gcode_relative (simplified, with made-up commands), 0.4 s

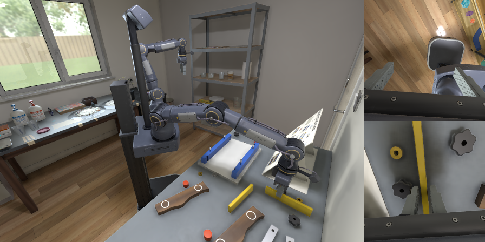R 496 -656 46, -1 0 -100, -83 -55 1, 20. L 311 318 414, 0 0 -100, 0 -100 0, 110. Base. Camera 20 -1053 653, 16 88 -44, 98 -21 -6

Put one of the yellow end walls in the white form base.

T1 G91 G1 X-0.1 Y0.2 Z-14.4 A0.0 B-0.6 C0.0 S1.7
